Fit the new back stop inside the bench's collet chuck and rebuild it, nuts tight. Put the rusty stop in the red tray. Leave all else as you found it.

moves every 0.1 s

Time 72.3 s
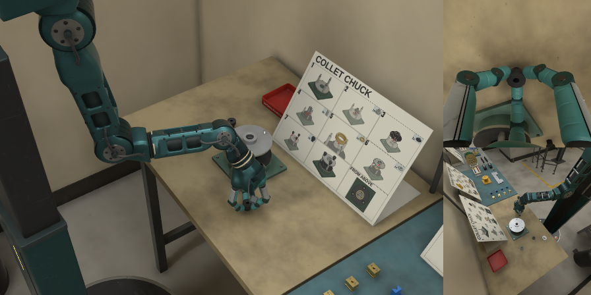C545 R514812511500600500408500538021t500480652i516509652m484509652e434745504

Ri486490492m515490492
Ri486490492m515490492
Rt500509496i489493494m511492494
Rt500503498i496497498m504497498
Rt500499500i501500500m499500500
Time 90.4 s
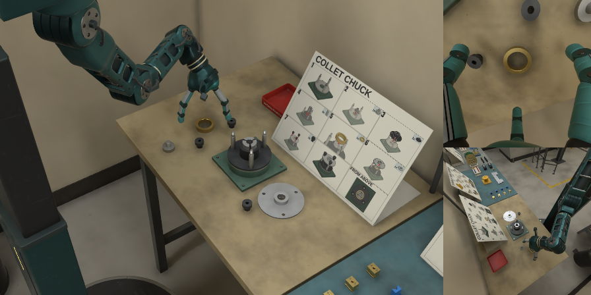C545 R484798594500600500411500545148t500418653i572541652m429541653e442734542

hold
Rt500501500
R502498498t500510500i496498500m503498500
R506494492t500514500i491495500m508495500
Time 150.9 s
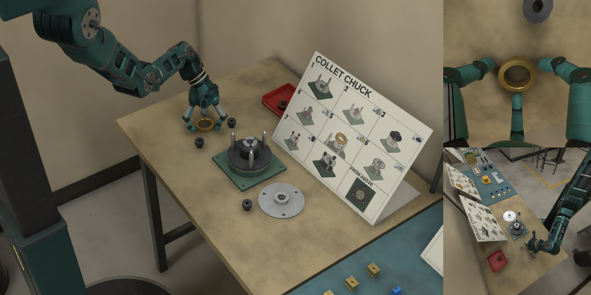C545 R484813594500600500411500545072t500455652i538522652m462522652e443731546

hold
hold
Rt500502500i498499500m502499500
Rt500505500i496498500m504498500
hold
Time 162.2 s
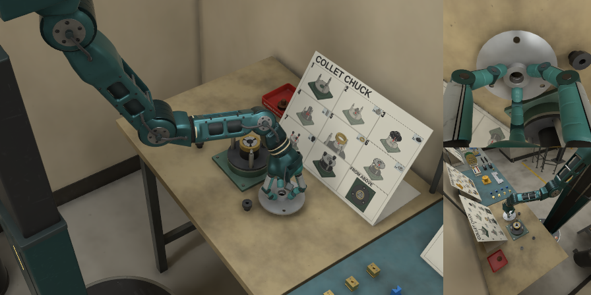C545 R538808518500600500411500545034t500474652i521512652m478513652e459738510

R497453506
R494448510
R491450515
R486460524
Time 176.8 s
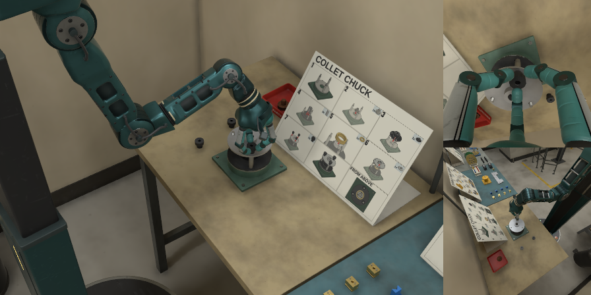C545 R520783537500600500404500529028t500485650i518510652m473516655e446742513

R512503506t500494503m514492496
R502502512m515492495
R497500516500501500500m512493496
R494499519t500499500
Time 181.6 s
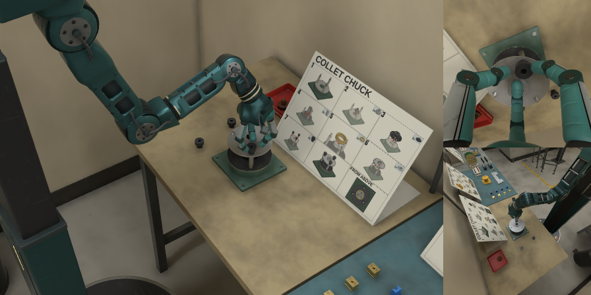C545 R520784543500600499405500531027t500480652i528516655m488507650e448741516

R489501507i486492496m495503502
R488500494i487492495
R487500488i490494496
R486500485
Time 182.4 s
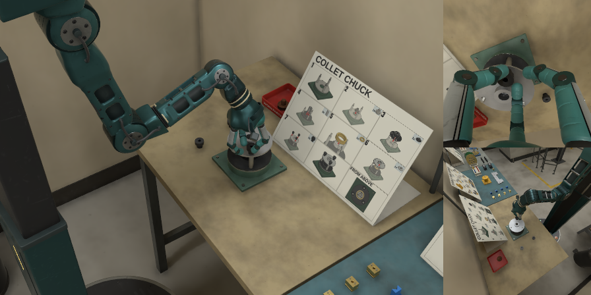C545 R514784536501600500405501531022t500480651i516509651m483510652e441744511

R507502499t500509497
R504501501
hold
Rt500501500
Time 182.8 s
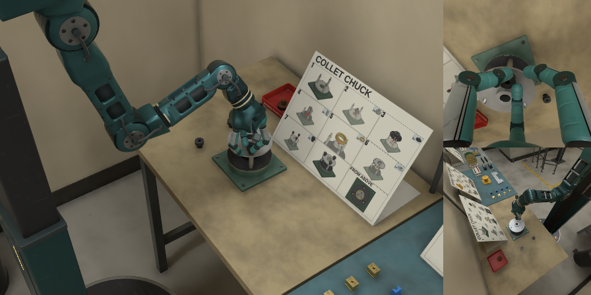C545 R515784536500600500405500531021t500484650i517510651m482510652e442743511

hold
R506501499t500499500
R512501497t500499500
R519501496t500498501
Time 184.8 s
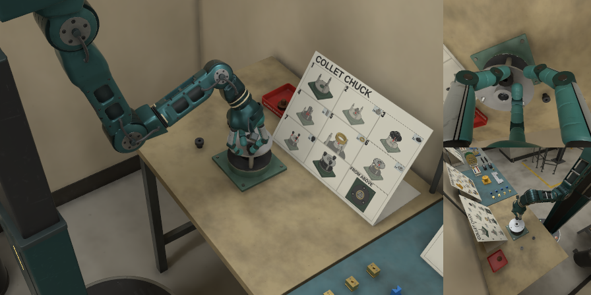C545 R513784537501600500405501531023t500480652i517510652m483510652e441744511

R517503494
R520500496
R525501496t500499500
R520503501t500497501m510494497
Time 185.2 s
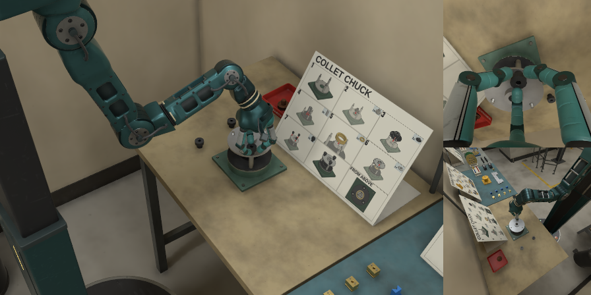C545 R520784537500600501405500530029t500483651i517510652m473516655e446742512

R510503508t500497501m514492496
R501502514t500497501m514492496
R497500517m511494496
R494500520t500499500m508496497
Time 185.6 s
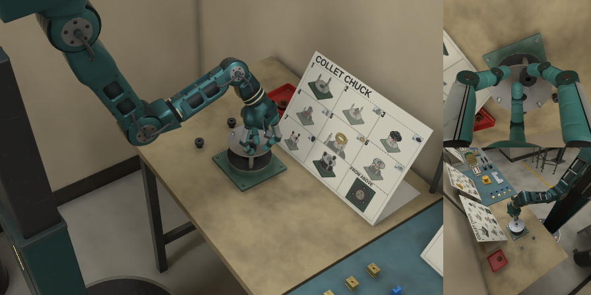C545 R522785539500600499405500531025t500480652i522513653m486508651e448741515

R490500524
R488501519i490494497m499500500
R487500507i486492495m495503502
R487500494i487492495m494503502
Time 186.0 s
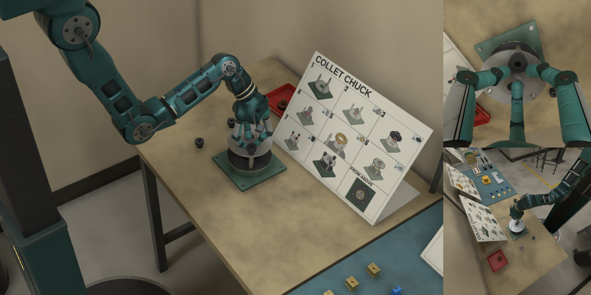C545 R516785545500600500405500531021t500480652i518510652m486508651e446742516

R487500488i491495496
R487500484i499500500
R485502479t500503499i504502502
R487503477t500505499
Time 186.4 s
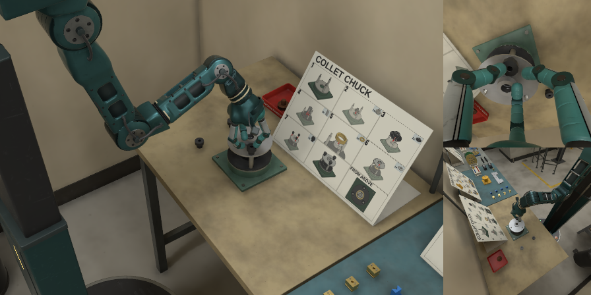C545 R514783540502600501405502530026t500473654i515509651m484509652e441743512

R494502479t500509497
R502499489t500511497
R508494501i501501500m498501500
R511495509t500499501i502501501m498501501
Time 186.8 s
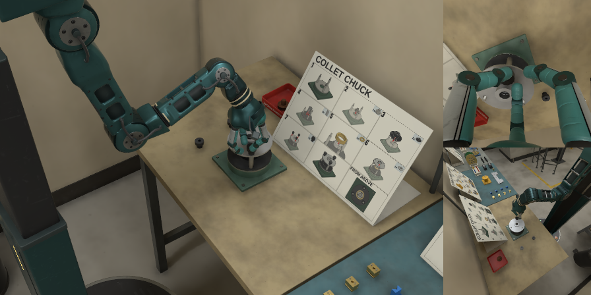C545 R514782537500600500405500531021t500483651i517510652m483510652e442743511

R512500511t500496502m498501501
R509505509500495500500t500496501
R504508504500487500500
R500509500500482500500t500499500
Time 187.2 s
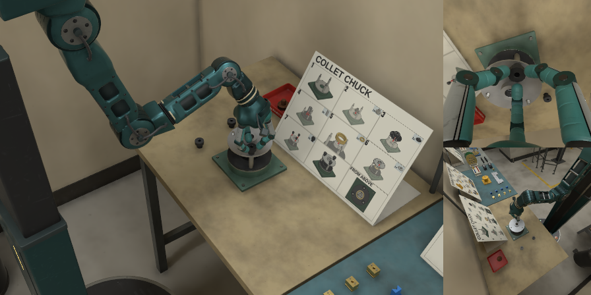C545 R518784540500600500403500523026t500479652i518511653m482511652e445743513

R500507499500480500500t500499500
R500504500500485499500
R500502500501493499500
R500501500501498500500
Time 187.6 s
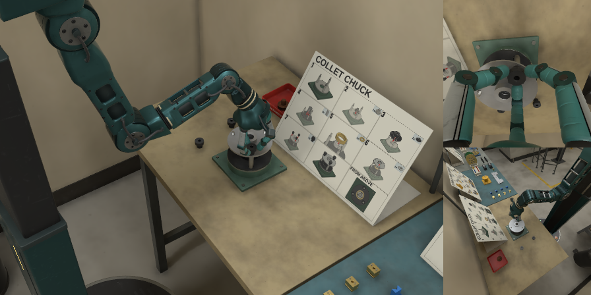C545 R518786540500600500400500502027t500478652i519511653m482511652e442743511

hold
Ri499499500
Rt500504500i495497500m504498500
hold
Rt500499500i499499499m505497500
Rt500506497i490494494m509495495
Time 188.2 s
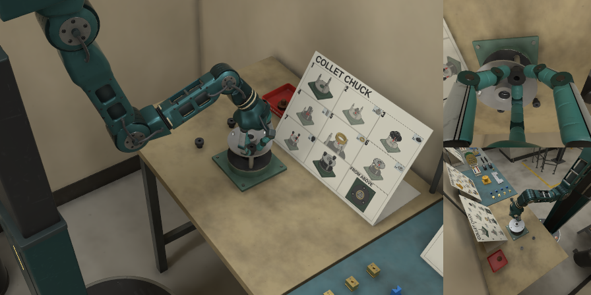C545 R518786540500600500400500502024t500479653i517510654m483510653e443743511

Rt500517492i478487486m521488487
Rt500524487i470483479m528484479
R501499500500507500500t500519490i476486484m522487485
R501499500500518500500i477486485
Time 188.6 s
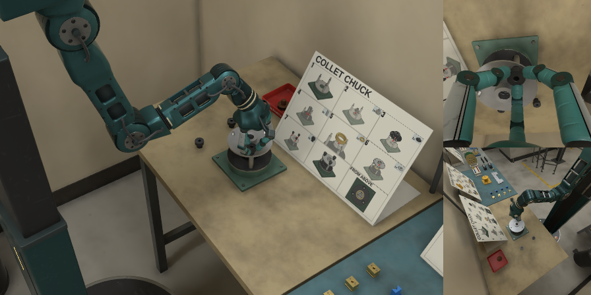C545 R517786540500600500400500503020t500480652i515509652m485509652e443743511

R501499500500526500500
R500499500500529500500t500521489i474484482m525485483
R500499500500530500500t500524487i471483479m528484480
R501499500499530500500t500526485i469481476m530482476
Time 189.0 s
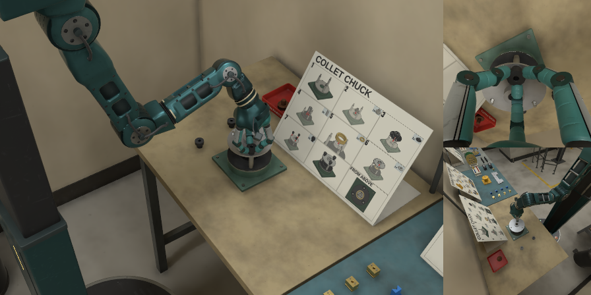C545 R517786540500600501407500538020t500480652i515509652m485509652e446742514

R501499499499525500500
R500499499500518500500
R500499499500513500500i469481476m530482477
R500499499500511500500
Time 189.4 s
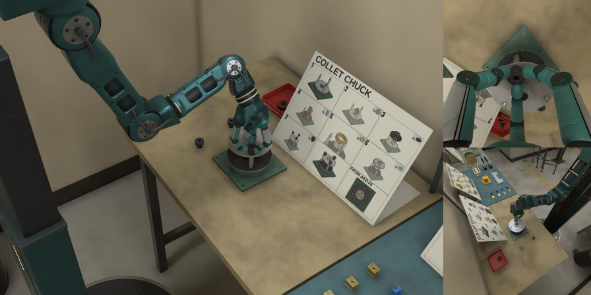C545 R518786540500600500424500565020t500480652i515509652m485509652e449741517

R500499498500511500500
R500499498500511500500
R499499499500511501500
R498499499500511500500
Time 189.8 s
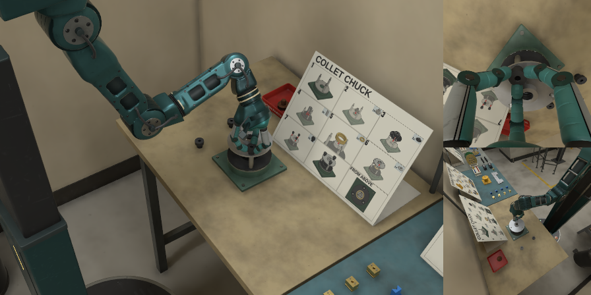C545 R518786540500600500434500575020t500482651i517510652m485508651e451740519

R498499499500511500500
R498499500500511500500i467480475
R499499500500497500500
hold
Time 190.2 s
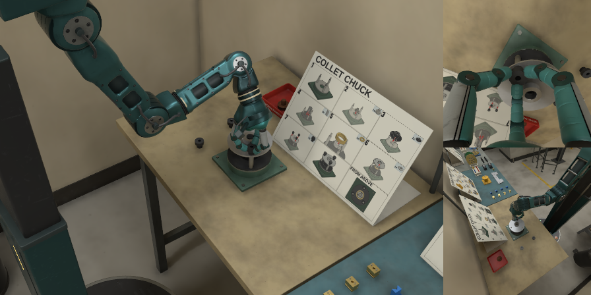C545 R518786540500600500439500579020t500482651i517510652m486508651e452739519

hold
hold
hold
Rt500512494i481488490m516491491
Rt500499500i499500500m501500500
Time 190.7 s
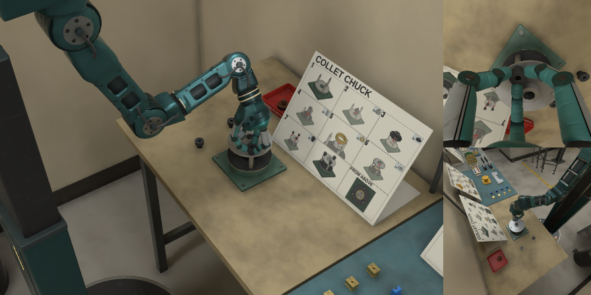C545 R518786540500600500436500577020t500482651i518510653m485509652e451739519

Ri501500500m499500500
Rt500499500i501501500m499501500
R499500500500500500500t500499499i501501499m499501499
Rt500498499i502501499m499501499
Rt500497499m498501499
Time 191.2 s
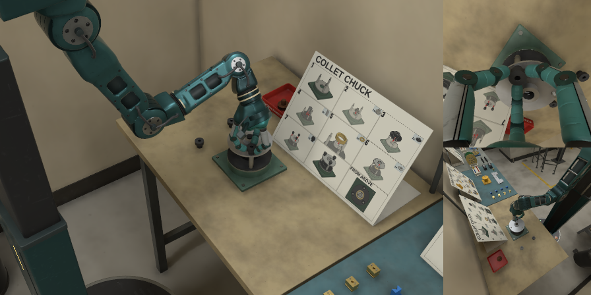C545 R518786540500600500436500577026t500479651i520511652m483510652e451739519

Rt500498500i502501500
Ri502501500m497501500
Rt500499501m497502501
R500494500t500499501
R500484500t500499501
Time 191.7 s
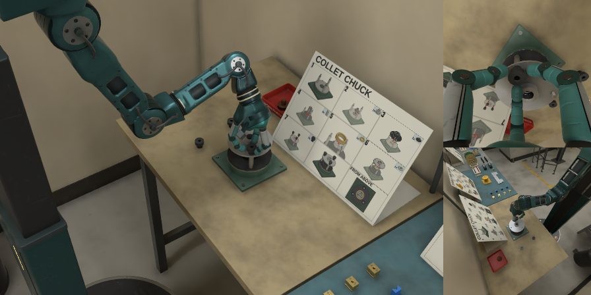C545 R518785540500600500436500577033t500476652i522513652m479512652e451739519

R495478505500497500500t500499501
R486479512500492500500
R476486520500487500500
R470494526500484500500
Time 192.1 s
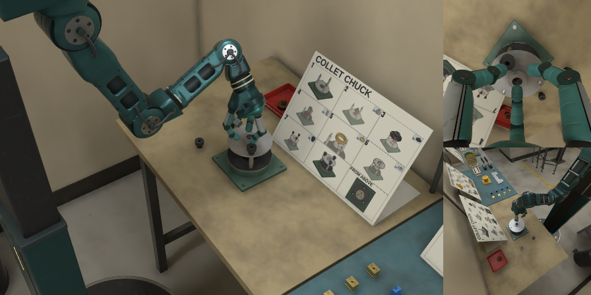C545 R514778543501600500431500572034t500475652i522513652m479512652e449740520

R466500529500483500500
R466503529500482501500
R467504529500482501500
R468505528500482501500
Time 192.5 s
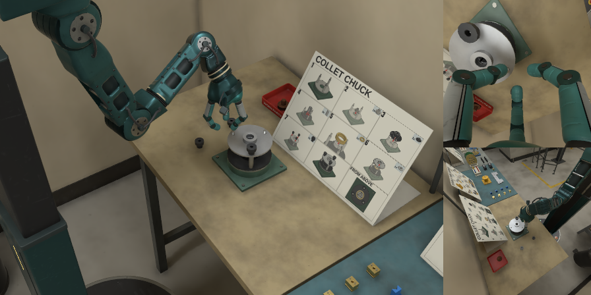C545 R499778556500600500413500550034t500475652i522513652m479512652e441742520

R469511527500483500500
R471521525500484500500
R474532523501486501500
R477539520501488501500
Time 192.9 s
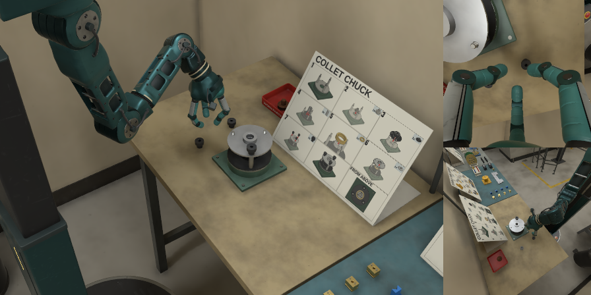C545 R486786567500600499404500529034t500475652i522513652m479512652e434744518

R482537516501491500500
R486530511501493500500
R492518507501496500500
R496508503500498500500
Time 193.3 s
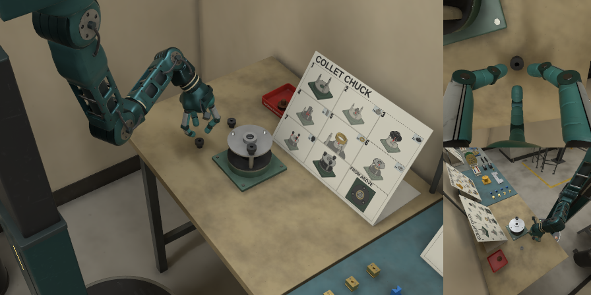C545 R480798572500600500402500519034t500475652i522513652m479512652e432744517

hold
hold
hold
hold
R501510500t500497500i502501500m497502500
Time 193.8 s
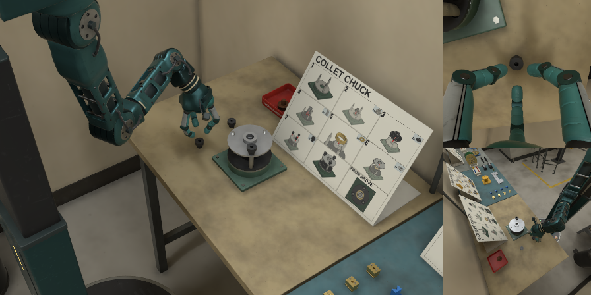C545 R480799572500600500402500518034t500475652i522513652m479512652e432744517

R501520500t500496500i503502500m496502500
R500524500
R500523500
R500519500
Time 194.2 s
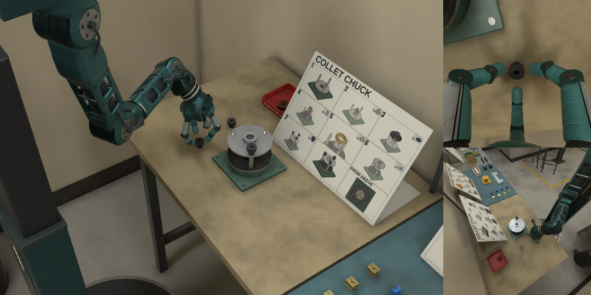C545 R480807572500600500402500518041t500471653i525514652m475514652e432744517

R500514500
R500507500
hold
hold
Rt500503500i498499500m502499500
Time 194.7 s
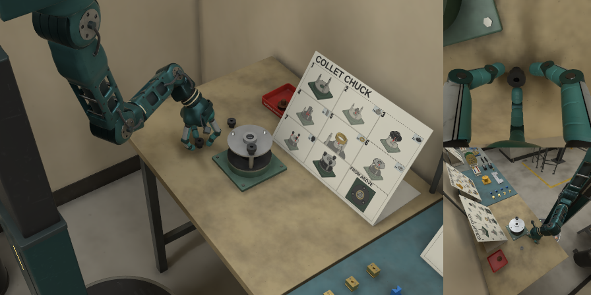C545 R480812572500600500402500518041t500471653i525515652m475514652e432744518

Rt500505500i496498500m504498500
Rt500505500
Rt500505500i496498500m504498500
Rt500505500i496498500m504498500
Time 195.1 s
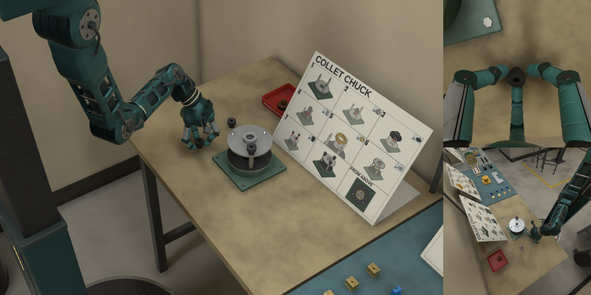C545 R480812572500600500402500518031t500477653i521512652m479512652e432744518

Rt500505500i496498500m504498500
Rt500505500i496498500m504498500
Rt500505500i496498500m504498500
Rt500500499i496498500m499500500
Rt500505497i494497497m506497497
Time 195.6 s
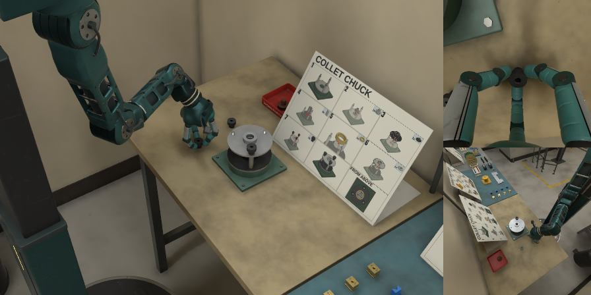C545 R480812572500600500402500518024t500481653i518510653m481511653e432744518

Rt500510495i489493494m512493494
hold
R500498500
R500487500
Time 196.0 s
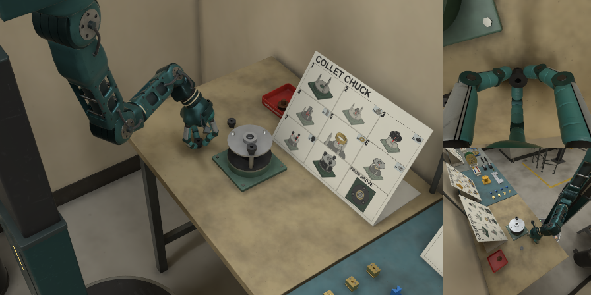C545 R480811572500600500402500518022t500482652i517510652m482510652e432744517

R501475499500499500500i489494494
R506461497500496500500
R512452493500493500500
R517448491500490500500t500510496i488493494m513492494
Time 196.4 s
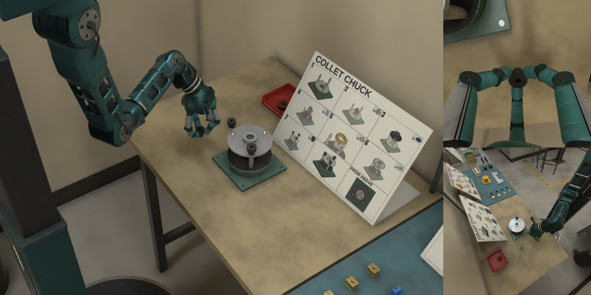C545 R482797571501600500401500513022t500482652i517510652m482510652e432744516

R521451489500487500500t500512495i486492493m514491493
R525457487500485500500t500513494i484491491m516491491
R527465485499484500500
R528476484499482500500
